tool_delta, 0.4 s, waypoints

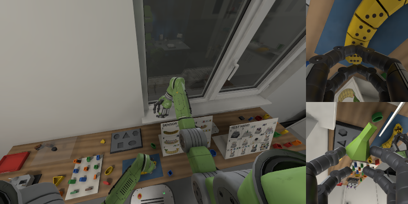R 37 586 441, -42 89 -17, 47 5 -88, 36, tips 18 -24 147, 18 28 147, -18 17 145, -18 -18 145. L -17 858 176, 16 98 14, -66 0 75, 0, tips 19 2 145, 18 -7 145, -18 -4 145, -18 6 145. Base. Camera 921, 0 73 69, 100 0 0

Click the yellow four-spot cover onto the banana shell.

R499500499500500499485t500503498i498494499m500501500r500500500 L525508498500499502501t499479488i500530481m500529480r500472481 B500500500
